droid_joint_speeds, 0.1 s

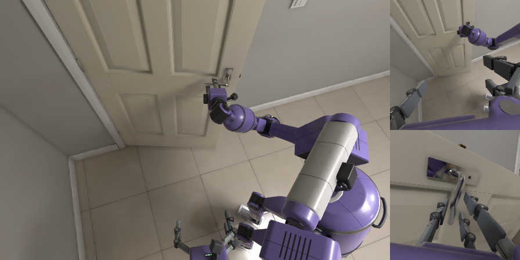R joints 47 31 -7 120 -34 -114 -34, 585 -380 1019, 43 -80 -43, -21 37 -90, 34. L joints -8 78 73 134 -49 71 -16, 364 233 1236, 41 -71 -58, -86 -51 2, 128. Torso joints 439. Camera 388 316 1988, 16 -40 -90, -89 -45 5

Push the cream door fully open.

[-0.26, 0.01, 0.24, 0.49, 0.45, 0.21, -0.12, 0.57, 0.00, 0.00, -0.01, 0.00, 0.00, 0.00, 0.00, 0.00, 0.000]
